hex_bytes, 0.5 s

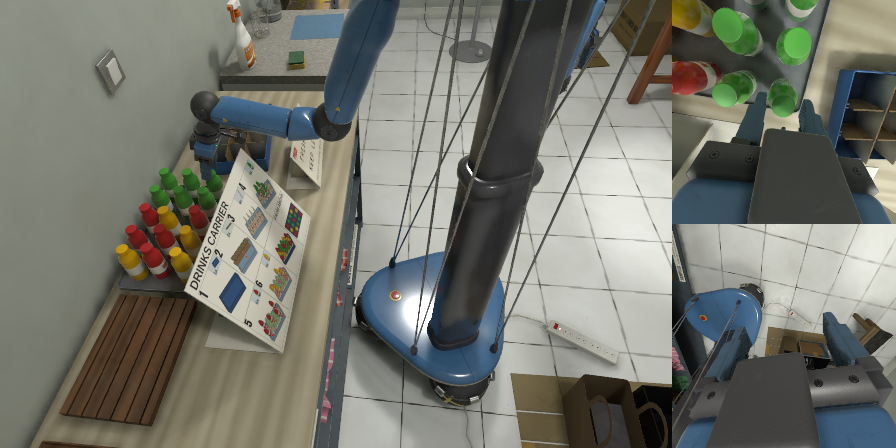R 685 787 1272, 0 100 0, 97 0 25, 94. L -428 829 931, -26 97 2, 9 0 100, 44. Base. Camera 1761, -5 76 65, 100 7 0

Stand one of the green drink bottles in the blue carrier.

8008008008008008000007DC8008918017FF80199B800800800
